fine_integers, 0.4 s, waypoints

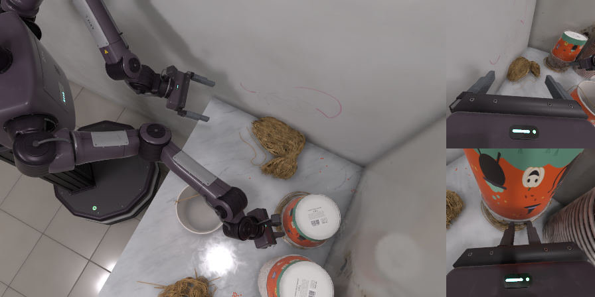R 639 -574 88, 64 -17 -75, -6 -98 17, 25. L 539 -147 244, 82 -41 -41, -43 -90 3, 110. Camera 439 -616 1262, 9 29 -95, 95 -30 0
63906,-57361,8809,27796,54,10083,2495,53923,-14666,24356,23784,-5170,15313,11000

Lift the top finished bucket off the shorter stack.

64012,-57401,8675,29192,-795,10639,2500,53947,-14667,24350,23779,-5170,15312,11000
